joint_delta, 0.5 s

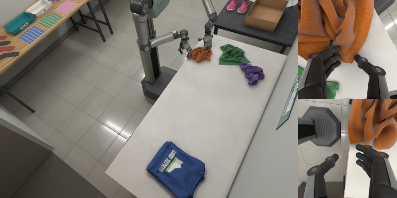R joints -2 9 -53 104 28 -94 18, 329 -3 874, 6 1 -100, 99 14 6, 44, tips 0 -32 145, 23 30 147, 0 30 147, -23 31 146. L joints 42 40 -77 84 -59 -31 74, 456 212 822, 5 -7 -100, -70 71 -8, 34, tips 0 27 145, 23 -25 146, 0 -25 147, -23 -25 147. Torso joints 934. Base. Camera 939 -1230 2266, -39 38 -84, 83 54 -14

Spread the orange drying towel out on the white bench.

R500500500500500500500501t500500500i500500500m500500500r500500500 L504486499483497498499483t500491500i500507501m500509500r500509500 B500500500
